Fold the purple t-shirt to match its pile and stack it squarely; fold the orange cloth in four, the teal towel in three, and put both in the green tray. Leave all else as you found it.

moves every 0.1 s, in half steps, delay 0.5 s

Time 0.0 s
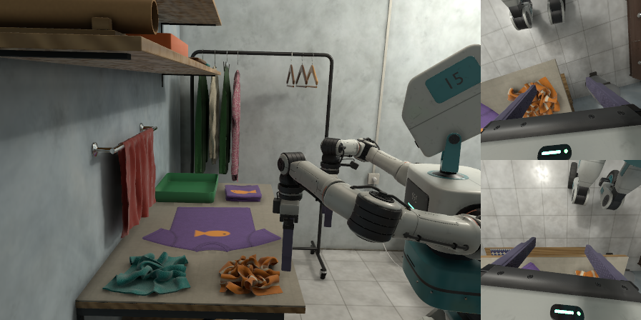C512 R581624574500600500484500401128e629568631 L535622492500600500484500401128e566566425

hold
B500500498
B500500492
B500500485
B500500477
B500500469
R501500502 L501500502 B500500461
B500500455
L499500503 B500500449
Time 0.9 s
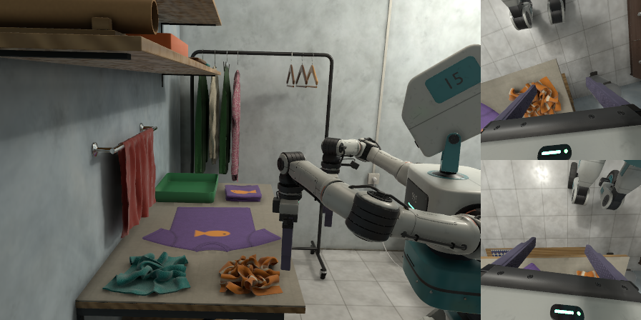C512 R582624576500600500482500402128e632568631 L534622495500600500482500402128e564566427

B500500443
B500500437
B500500432
B500500428
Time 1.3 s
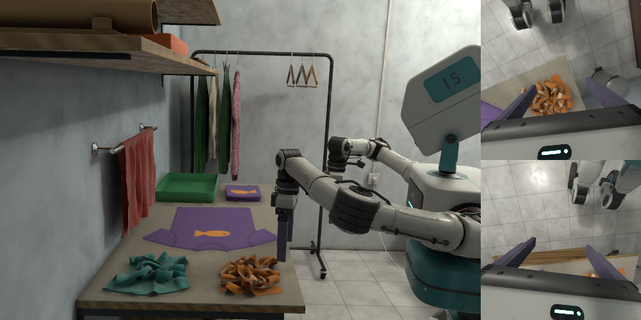C512 R591624585500600500471500404128e647568634 L535622509500600500471500404128e557566438

R503500501 B500500424
B500500421
L501500502 B500500419
B500500418
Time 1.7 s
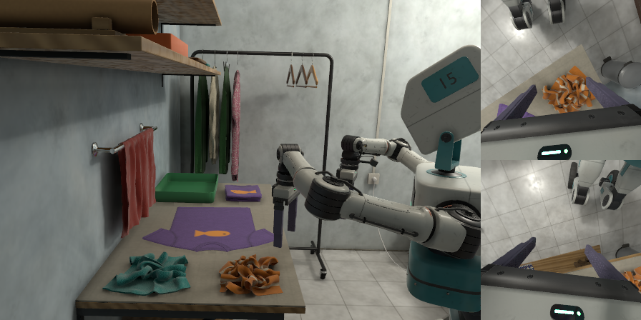C512 R609624596500600500454500411128e672568634 L539622533500600500454500411128e547566459

B500500417
B500500417
B500500418
B500500419
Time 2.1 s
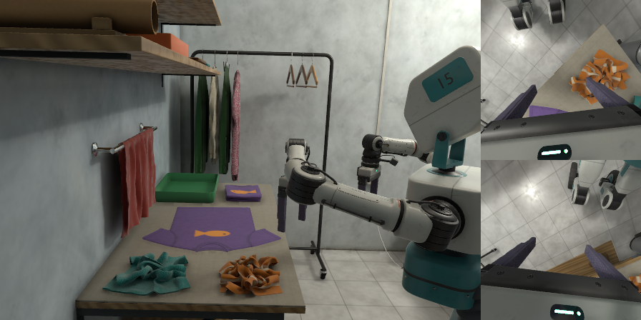C512 R633624606500600500434500425128e704568628 L550622561500600500434500425128e541566488

B500500421
B500500424
B500500428
B500500432
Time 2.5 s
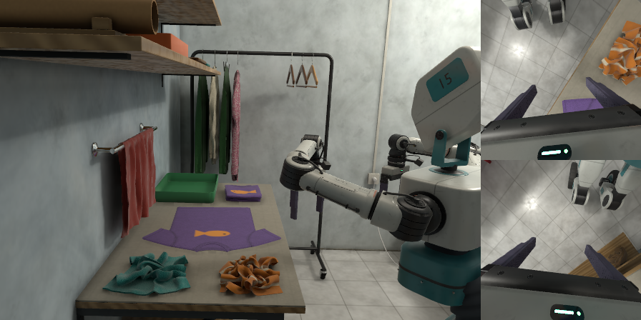C512 R661624609500600500417500444128e735568613 L569622587500600500417500444128e542566518

L499500498 B500500437
R498500501 B500500442
B500500448
B500500455
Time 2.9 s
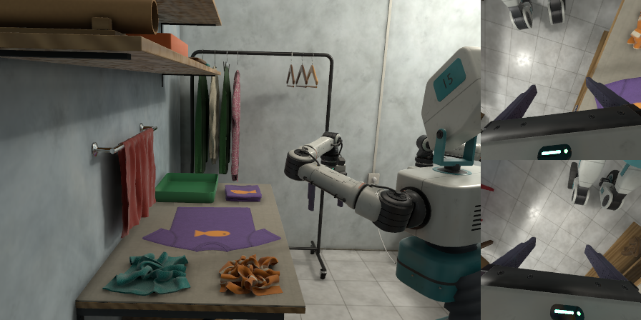C512 R686624607500600500407500464128e759568593 L592622606500600500407500464128e549566545

B500500462
B500500468
B500500475
R498500501 L497500499 B500500484
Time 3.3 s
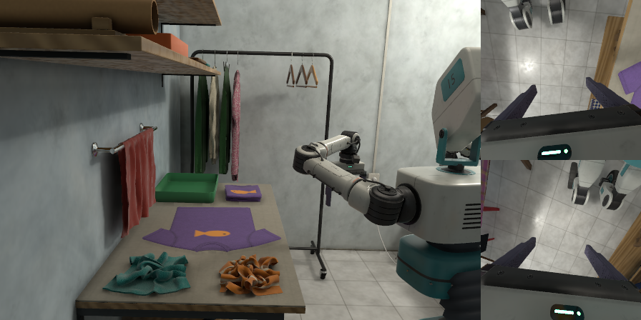C512 R705624601500600500402500482128e774568574 L612622616500600500402500482128e559566564

B500500492
B502500498
B507500500
B516500500
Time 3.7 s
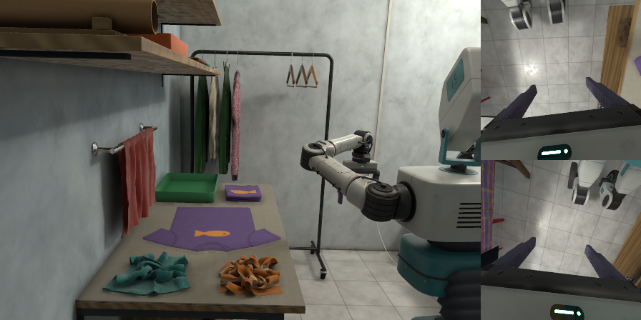C512 R715624596500600500400500492128e781568562 L624622621500600500400500492128e566566574

B525500500
B533500500
B540500499
B546500499
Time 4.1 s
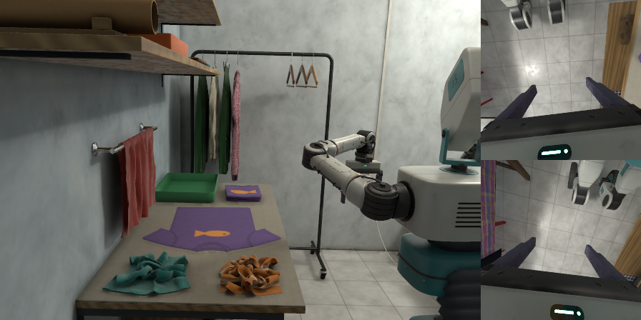C512 R716624596500600500400500493128e782568562 L625622622500600500400500493128e567566577

B552500500
B558500500
B563500499
B566500499
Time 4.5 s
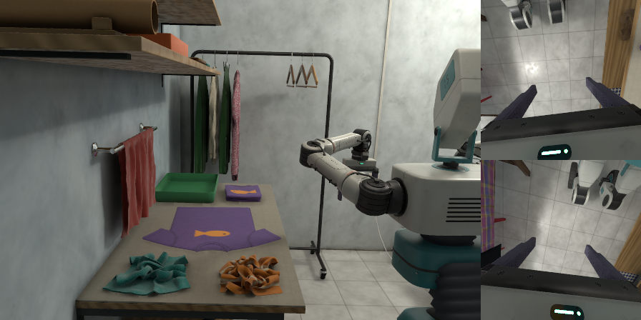C512 R715624609500600500400500493128e781568576 L624622636500600500400500493128e566566590

L500500500 B568500500
B570500500
B570500499
B570500499
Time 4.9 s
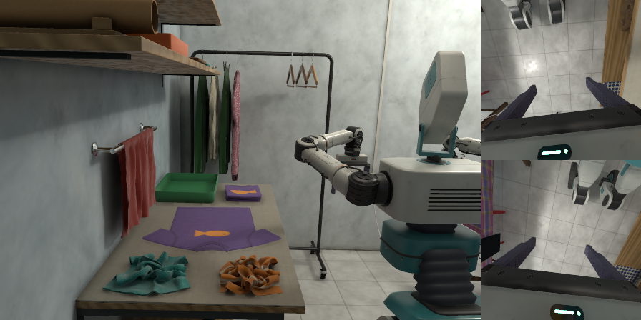C512 R713624634500600500400500493128e779568600 L623622661500600500400500493128e564566615

B568500500
B566500500
B562500499
B558500499
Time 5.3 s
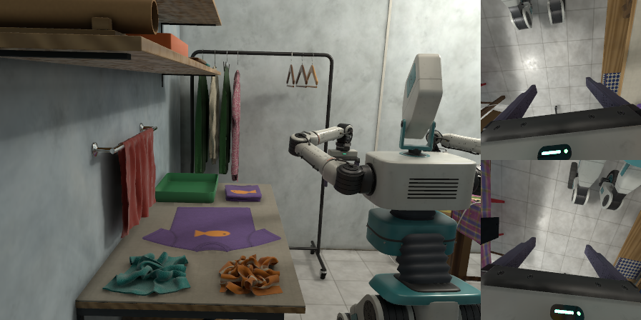C512 R712624665500600500400500493128e777568630 L621622691500600500400500493128e562566645

B553500500
B547500500
B540500500
B532500500
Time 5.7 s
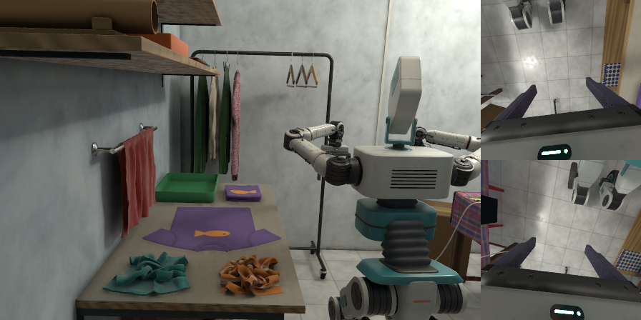C512 R710624693500600500400500494128e776568659 L619622720500600500400500494128e561566674

B525500500
B517500499
B508500499
hold
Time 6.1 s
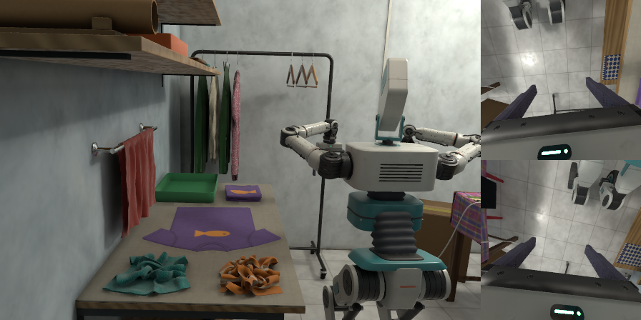C512 R709624714500600500400500494128e774568680 L618622741500600500400500494128e559566695

hold
hold
hold
hold
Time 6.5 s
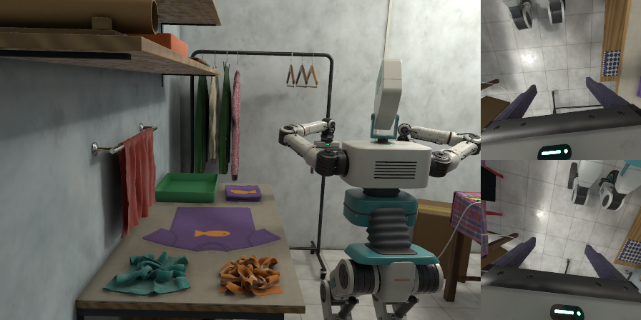C512 R708624722500600500400500494128e774568688 L618623749500600500400500494128e559566703

hold
B501500504
B503500511
B505500518
B508500525
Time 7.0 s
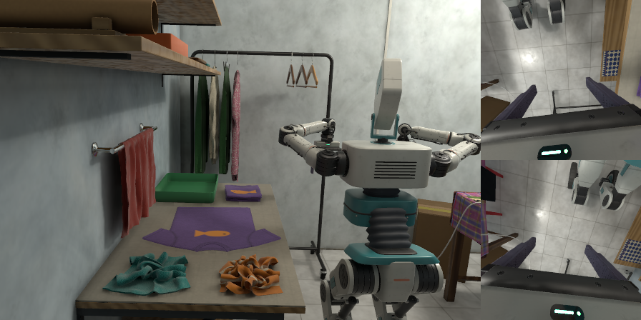C512 R708624722500600500400500494128e774568687 L618622748500600500400500494128e559566703

R498500501 B510500532
B512501538
L497500499 B513501544
B515501551
B516501557
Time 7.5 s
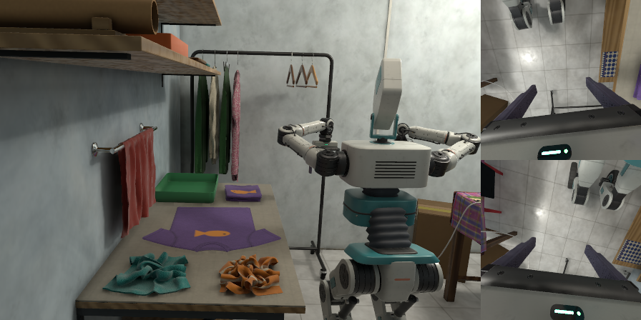C512 R704624725500600500401500490128e771568695 L613622749500600500401500490128e555566700

B518501561
B520501566
B521501570
R498500501 B522501574
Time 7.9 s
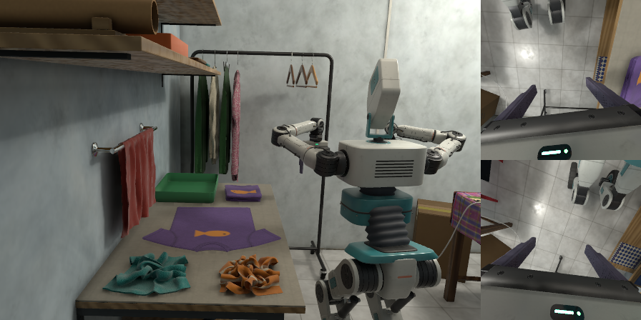C512 R693624735500600500402500480128e763568710 L600622748500600500402500480128e548566695

L499500498 B523502577
B523502580
B524502582
B525502583
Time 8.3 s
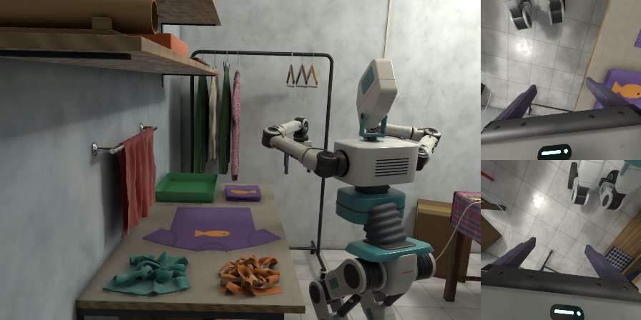C512 R668624750500600500409500460128e738568744 L574622743500600500409500460128e533566678

B525502583
B525502584
B524502584
R499500498 B524502583
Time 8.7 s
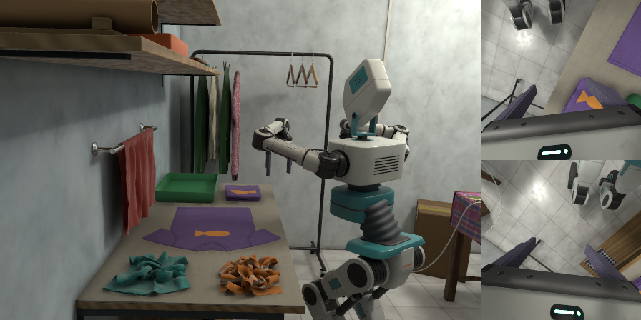C512 R637624760500600500421500439128e706568771 L547622731500600500421500439128e522566658

B524502581
B523501578
B522501575
B522501572
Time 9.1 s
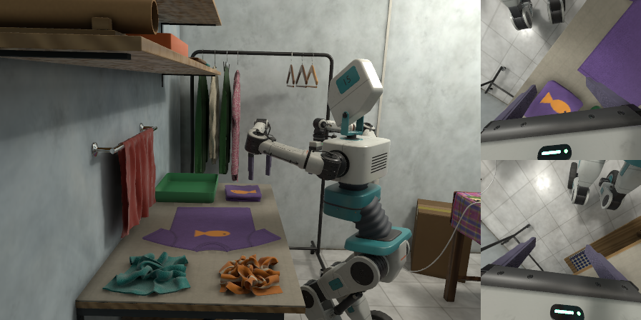C512 R601624762500600500439500421128e665568790 L522622712500600500439500421128e516566634

B521501569
B519501565
R501500502 B517501559
B516501554
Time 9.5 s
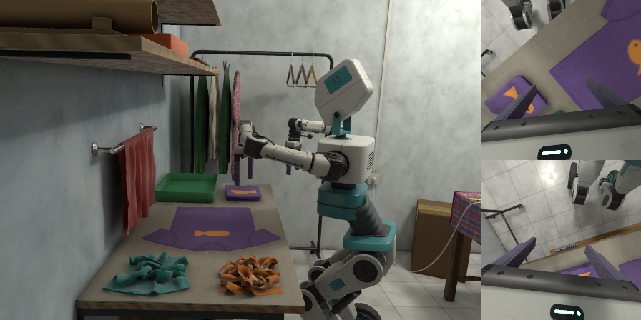C512 R572624757500600500457500410128e634568797 L505622691500600500457500410128e516566617

R501500502 B514501548
B513501542
L501500502 B511500535
B509500529
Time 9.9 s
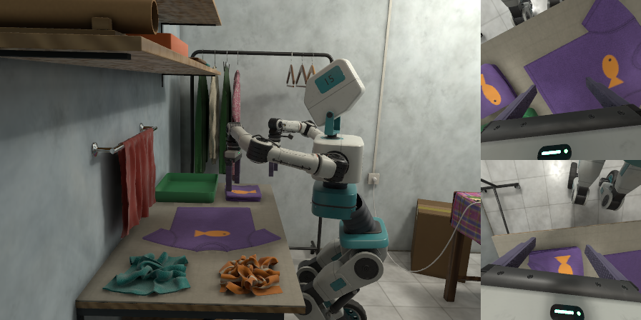C512 R542624744500600500479500402128e589568798 L492622664500600500479500402128e521566593

B506500522
B504500515
R501500502 L499500503 B502500508
L499500503 B504500502
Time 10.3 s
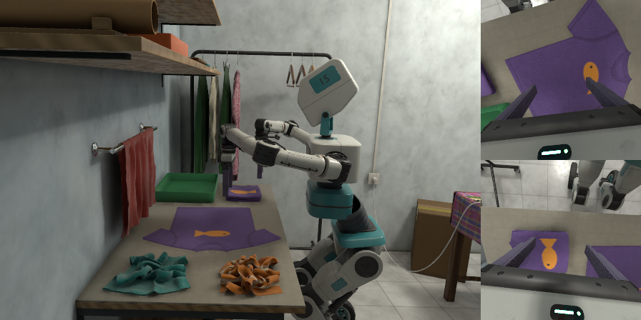C512 R526624734500600500493500400128e567568794 L488622647500600500493500400128e525566582

B513500500
R500500500 B520500500
B518500500
hold
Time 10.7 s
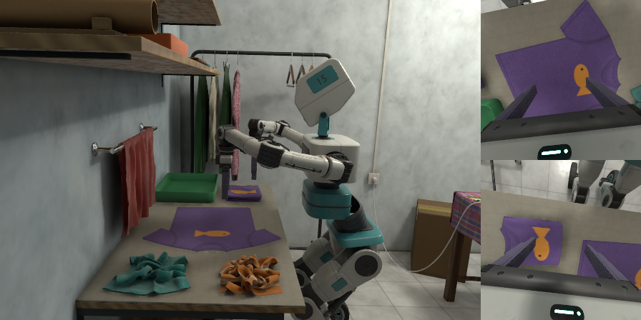C512 R520624728500600500499500400128e559568791 L487622640500600500499500400128e528566578

hold
hold
hold
hold
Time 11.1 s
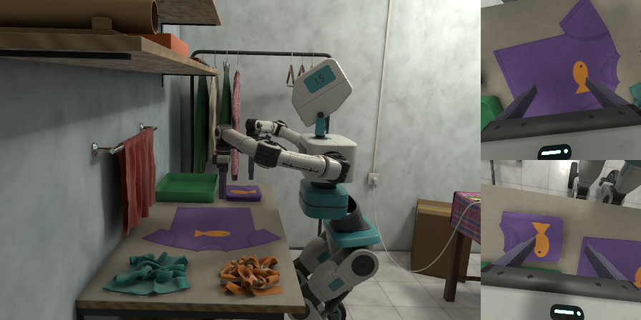C512 R515624728500600500499500400128e554568792 L482622640500600500499500400128e523566578

hold
R490500495500504500500 L496502493500496500500
R479500489500508500500 L492504484500492500500
R469502484500512500500 L486506473500486500500
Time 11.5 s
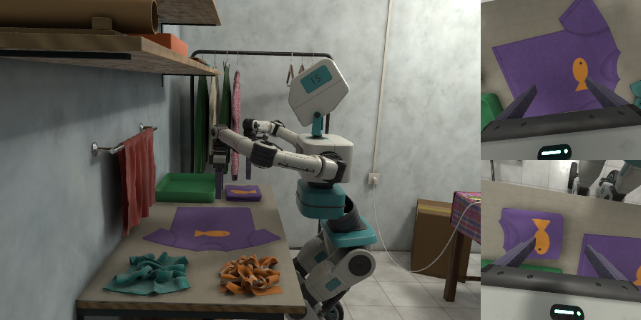C512 R513624729500600500499500400128e552568792 L480622640500600500499500400128e521566578

R460502480500516500500 L482506466500482500500
R447502474500520500500 L480508459500478500500
R439502469500524500500 L476512452500474500500
R435506466500528500500 L472514447500470500500
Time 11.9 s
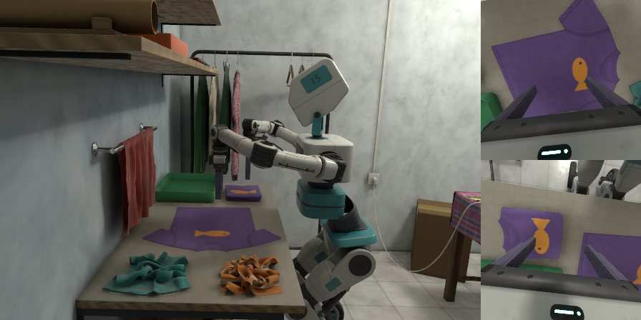C512 R511624727500600500496500400128e550568790 L479623639500600500502500400128e521566578

R433508466501530502460 L472514447500468500460
R432508469499530503460e460490454 L472514447500468500460
R434508468499530503460 L474516448500468500460
R436510468499530503500 L475518450498468501460
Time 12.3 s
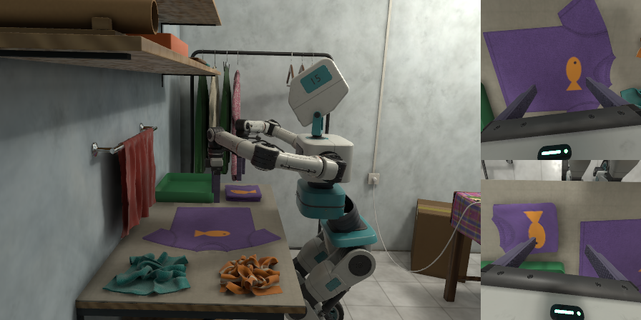C512 R502624723501600500484500401128e545567786 L476624632500600500516500401128e522567575

R442514470500530500460 L476518452498468501460
R443514471500530500462 L476516456500466500465
R446514472499530503500 L477518458500466500500
R448516475499530503500 L480520459500468500500
